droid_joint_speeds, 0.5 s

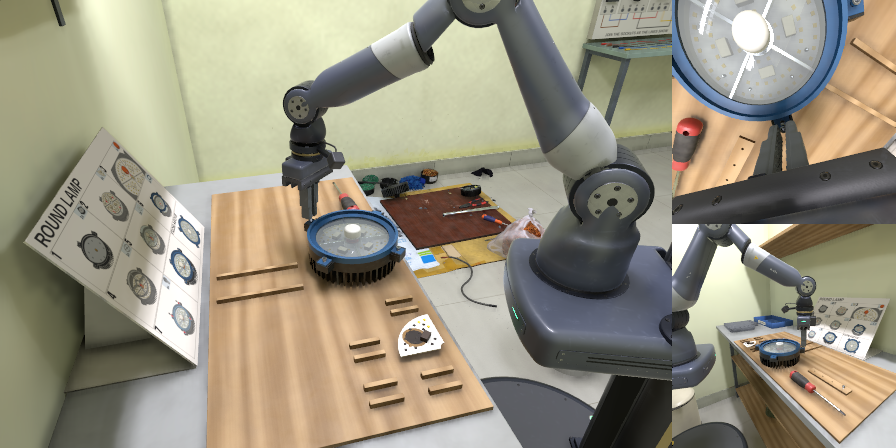R joints 9 44 74 3 61 12, 573 -70 93, 3 5 -100, 39 92 5, 8. Torso joints 501. Camera 384 696 545, 15 -84 -52, -99 -16 -2

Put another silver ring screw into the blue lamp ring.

[0.00, 0.03, 0.02, 0.00, -0.04, 0.00, 1.00, 0.000]
